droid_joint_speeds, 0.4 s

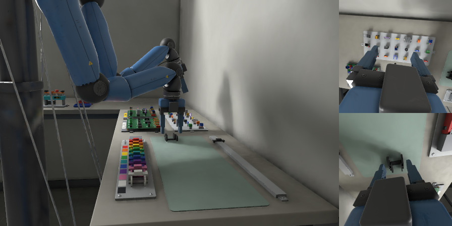R joints -39 13 92 0 -105 120, 417 58 41, 1 0 -100, -99 -15 -1, 59. L joints 23 8 122 0 -105 -23, 492 391 182, 39 16 -91, 3 -99 -16, 94. Torso joints 761. Base. Camera 368 -916 278, 4 98 -17, 100 -4 2

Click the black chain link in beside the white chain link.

[0.00, -0.02, -0.16, 0.00, 0.17, 0.00, 0.80, 0.00, 0.00, 0.00, 0.00, 0.00, 0.00, 0.00, 0.000, 0.000, 0.000, 0.000]
